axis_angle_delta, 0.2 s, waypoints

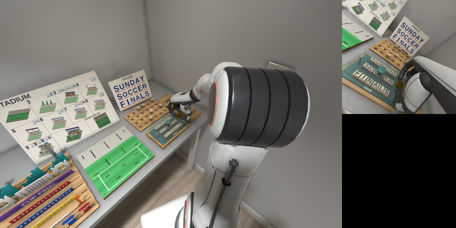R 537 -138 42, -1 0 -100, 92 40 -1, 17, tips 21 39 155, 29 92 157, 9 63 99, -14 58 89, -30 58 79. Camera 17 124 637, 66 -27 -70, -38 -92 0

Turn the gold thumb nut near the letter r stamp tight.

position: 0.0 0.0 0.0; gripper: 1.0; thumb: -1.4 0.6 0.0; index: 1.3 -0.5 0.0; middle: 0.0 0.0 0.0; ring: 0.0 0.0 0.0; little: 0.0 0.0 0.0
